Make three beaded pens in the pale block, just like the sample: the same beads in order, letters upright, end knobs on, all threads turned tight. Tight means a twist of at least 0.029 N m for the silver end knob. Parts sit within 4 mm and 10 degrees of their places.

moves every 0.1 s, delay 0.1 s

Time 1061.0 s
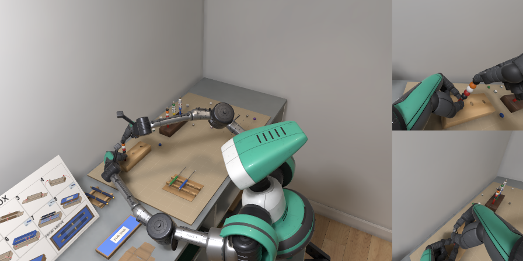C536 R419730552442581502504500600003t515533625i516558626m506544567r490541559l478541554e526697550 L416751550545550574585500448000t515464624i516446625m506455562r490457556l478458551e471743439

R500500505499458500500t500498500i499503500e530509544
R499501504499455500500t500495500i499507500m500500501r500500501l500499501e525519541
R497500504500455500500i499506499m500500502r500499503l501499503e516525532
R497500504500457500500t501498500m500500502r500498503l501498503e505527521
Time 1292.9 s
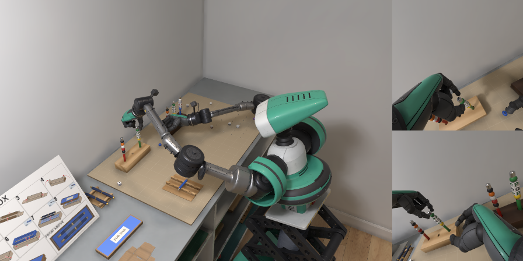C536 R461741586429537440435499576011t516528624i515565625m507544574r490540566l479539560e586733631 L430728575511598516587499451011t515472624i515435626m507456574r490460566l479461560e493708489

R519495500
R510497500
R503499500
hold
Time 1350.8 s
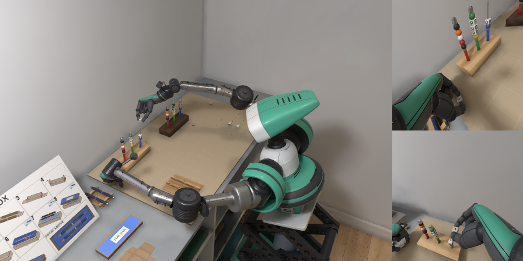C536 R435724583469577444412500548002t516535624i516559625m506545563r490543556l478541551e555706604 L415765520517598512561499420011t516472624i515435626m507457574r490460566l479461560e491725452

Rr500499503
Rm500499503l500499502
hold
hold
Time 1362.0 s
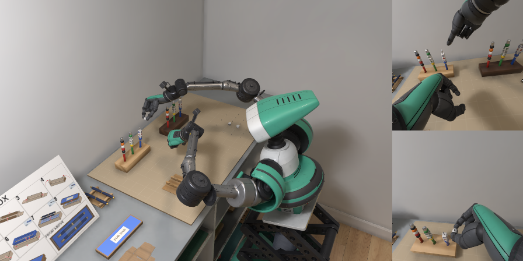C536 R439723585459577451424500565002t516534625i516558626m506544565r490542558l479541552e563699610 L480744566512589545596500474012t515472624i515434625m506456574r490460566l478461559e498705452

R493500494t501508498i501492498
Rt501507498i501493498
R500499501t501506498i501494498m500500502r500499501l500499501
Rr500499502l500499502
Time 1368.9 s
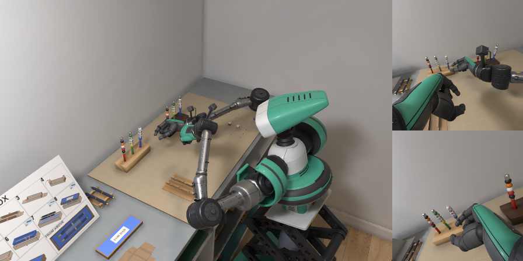C536 R456740571429538440435500576010t515529625i516565625m506543574r490540566l479539559e580720622 L497724546519588543591500459012t515472624i515434625m506456574r490460566l478461559e506724440

hold
R511500508501500498500e509504510
R521500517503501496500e518502518
R530500525504501495500e526493521
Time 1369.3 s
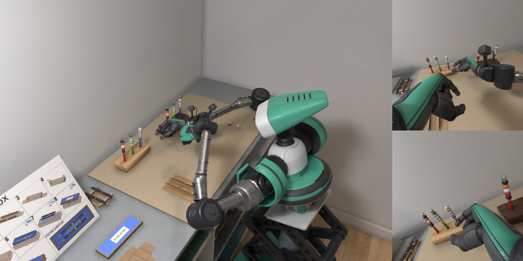C536 R459740574430540441436500576010t515529625i516565625m506543574r490540566l479539559e581720624 L497724546519588543591500459012t515472624i515434625m506456574r490460566l478461559e507724440

R534499528505501494500e533488522 L501500502
R537499530505500493500e536485520 L501502512500497500500
R539501531505500493500e539485519 L502507524499493500500e487486520
R540501533505501493500e540487517 L503511535499491500500
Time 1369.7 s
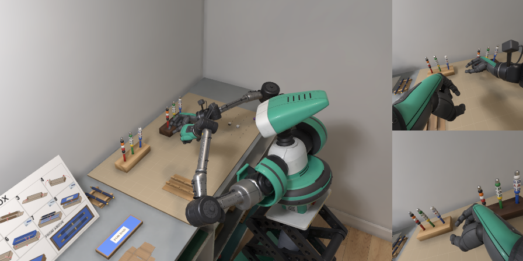C536 R474740586433550445437500577010t515529625i516565625m506543574r490540566l479539559e594716633 L497725550518588544593500462012t515472624i515434625m506456574r490460566l478461559e506722441

R539502534505501492500e541490514 L502512541499490500500
R539500533506500492500e541490511 L503512544499489500500
R540500532506500492500e541493509 L503514546499488501500
R540499532506501493500e541498508 L503513547499487501500
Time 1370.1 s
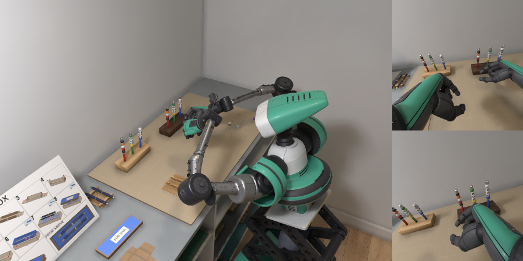C536 R491741601438561451438500578010t515529625i516565625m506543574r490540566l479539559e612712639 L498731568511589544597499477012t515472624i515434625m506456574r490460566l478461559e499712458

R539501532505501493500e540501506 L503514547499487500500
R539501533505501492500e540502504 L503513547499487500500
R539501532506500492500e539504502 L502514547499488501500
R539500532506500492500 L503514547499488501500
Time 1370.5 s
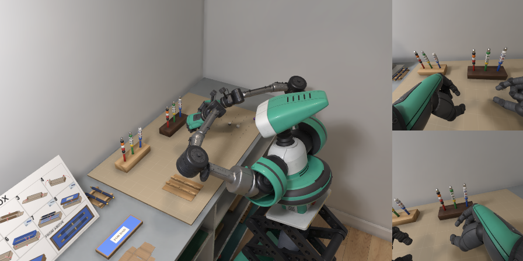C536 R508742615444571457439500580010t515529625i516565625m506543574r490540566l479539559e630712642 L499737589503590543600499496012t515472624i515434625m506456574r490460566l478461559e496702483

R539501532505501492500 L503516546499488501500
R539501532505501492500 L502517546500488500500
R539501532506501492500 L502518545500487500500e519502556
R538501531506501493500 L502519544499488501500
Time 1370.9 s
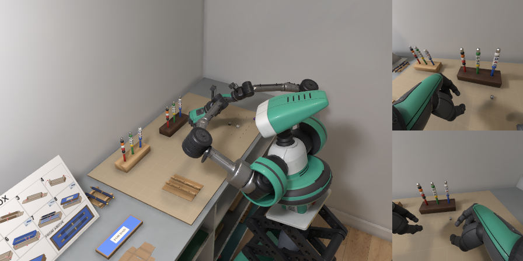C536 R525743629452580464441500580010t515529625i516565625m506543574r490540566l479539559e646717642 L500744609495591542599499514012t515472624i515434625m506456574r490460566l478461559e501701508

R537501530505501493500 L503518541499489501500
R532501527504501494500 L502518535500490501500
R526500522504500495500 L501515529500492501500
R520500516503500495500 L500511522500494500500
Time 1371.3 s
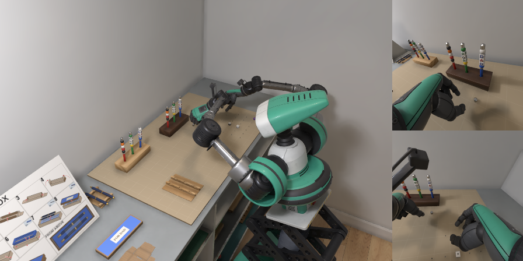C536 R541744642458586470442500581010t515529625i516565625m506543574r490540566l479539559e658723640 L501752626488591539595500530012t515472624i515434625m506456574r490460566l478461559e511705530

R515500512 L500507516500495500500e510516519
R508500506501500498500 L500504508
hold
hold
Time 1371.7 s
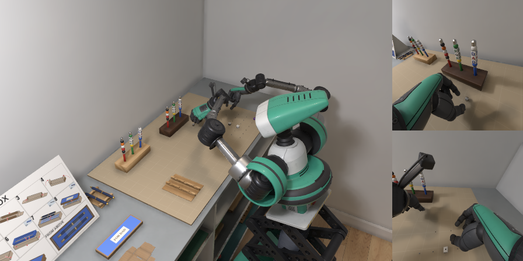C536 R546744646462588472442500581010t515529625i516565625m506543574r490540566l479539559e662726639 L501755632485592537593500536012t515472624i515434625m506456574r490460566l478461559e516711539

hold
hold
hold
L494506504e498510502
L489512507e497518505
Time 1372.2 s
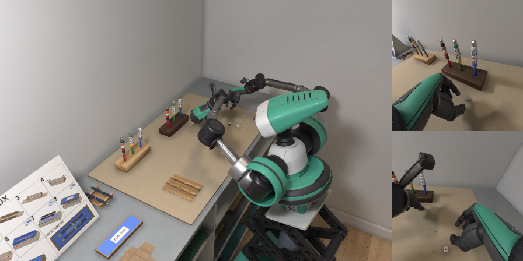C536 R546744646462588472442500581010t515529625i516565625m506543574r490540566l479539559e662725639 L501755632485591538593500536012t515472624i515434625m506456574r490460566l478461559e516711539

Re501497499 L490517508e497522505
R500499500 L493517506501500500500e497519504
L496514503e497515502
L498510501e497511500
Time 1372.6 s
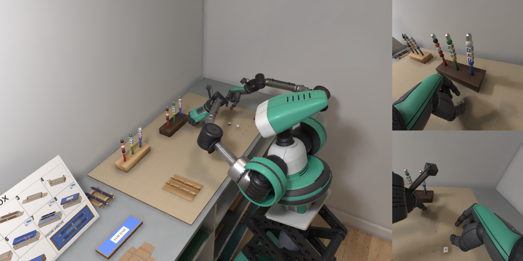C536 R546744646462588472442500581010t515529625i516565625m506543574r490540566l479539559e662724638 L497762635486592538593500535012t515472624i515434625m506456574r490460566l478461559e515719542

L499505501e499506501
L500502501
hold
hold
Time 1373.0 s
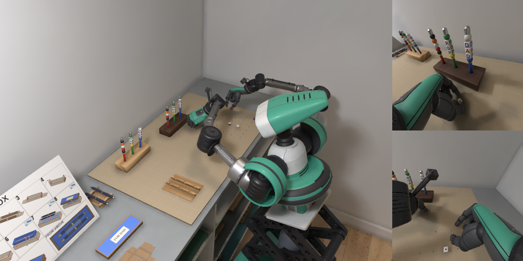C536 R546744646462588472442500581010t515529625i516565625m506543574r490540566l479539559e662725638 L496765636486591538593500536012t515472624i515434625m506456574r490460566l478461559e514722542

hold
hold
L500500499t500497500i500502500
L501500499t500495500i501505500e499504501
Lt500495500e498507499
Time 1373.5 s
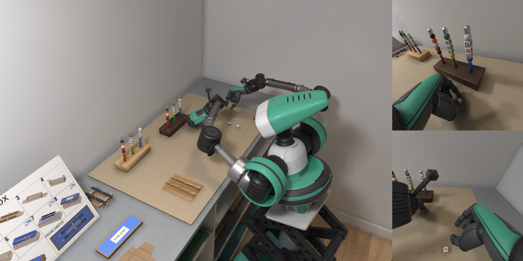C536 R546744646462588472442500581010t515529625i516565625m506543574r490540566l479539559e662725638 L496765636486591538593500536011t515471624i515435625m506456574r490460566l478461559e514722542

Lt499495500i500505500
Lt500495500i500505500
L500499500t500495500i500505500
L500491500t500499500i500502500
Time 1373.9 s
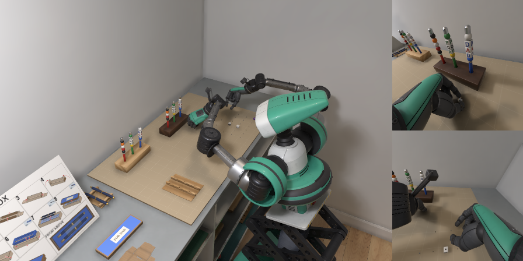C536 R546744646462588472442500581010t515529625i516565625m506543574r490540566l479539559e662725638 L496765635486591538593500536003t515466625i516440626m506456574r490460566l478461559e514724542

L498483498t501495498i501505498
L492479490500498500500t501491497i502509497m500500497r500500497l501500498
L483479482500496500500t501488496i502511496
L476480475500494500500m500500497l501499497e486487482
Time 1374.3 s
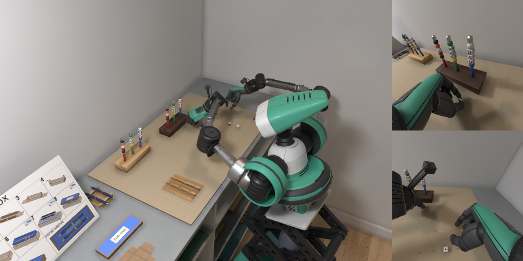C536 R546744646462588472442500581010t515529625i516565625m506543574r490540566l479539559e662725638 L495759634485591538593500537001t515465625i516442625m506456574r490460565l478461559e513722541

L471480470500493500500t501488496i501511496m500500497r500500497e484486479
L469479468500492500500t501492498i501508498m500500497l501500498
L469480467499492500500t501493498i501506498m500500497r500500497l500500498
L468479467499492500500t501495499i501505499m500500497r500500497l500500498
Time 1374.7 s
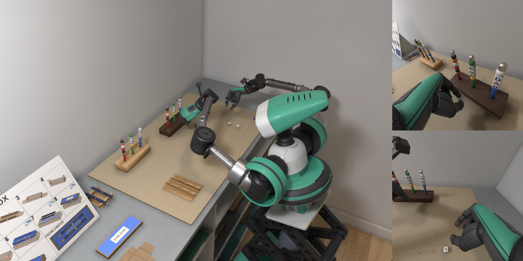C536 R546744646462588472442500581010t515529625i516565625m506543574r490540566l479539559e662725638 L483750622481591537589500546000t515464624i516442625m506456570r490460561l479460556e506717531

L468479467500492500500m500500497r500499498
L468478468500492500500e491489479
L468479468500492500500m500500499r500498500e493488481
L469479467500491500500r500499500
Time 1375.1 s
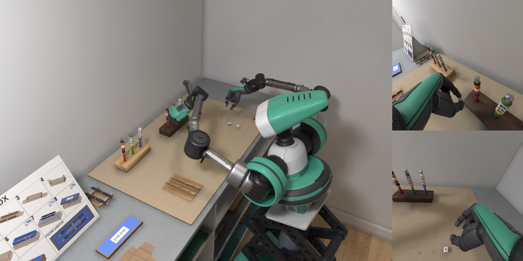C536 R546744646462588472442500581010t515529625i516565625m506543574r490540566l479539559e662725638 L469741607477591534583500556001t515465625i516442626m506456566r490459559l479460554e500713521

L469480467499491500500
L468480467499492500500
L468480467500492500500
L469481467500492501500e497493484
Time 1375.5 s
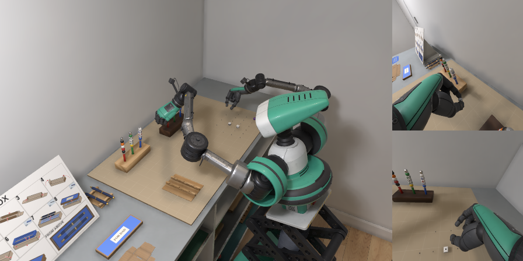C536 R546744646462588472442500581010t515529625i516565625m506543574r490540566l479539559e662724638 L455732593474591531575499566001t515465625i516442626m506456566r490458559l479460554e498710513

L470482469500493501500e498493487
L473485473500493500500e499496491
L478487478500494500500e501494494
L484491483499496501500e500496497
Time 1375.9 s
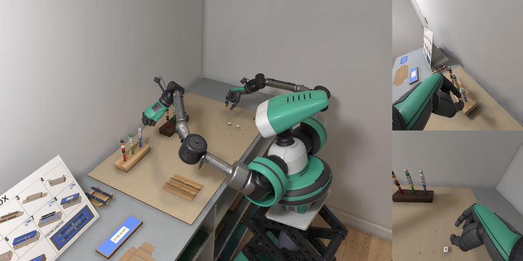C536 R546744646462588472442500581010t515529625i516565625m506543574r490540566l479539559e662724638 L441725579470591528567499574001t515465625i516442626m506456566r490458559l479460554e497708507

L488493488499497501500
L494496493
hold
L500499500
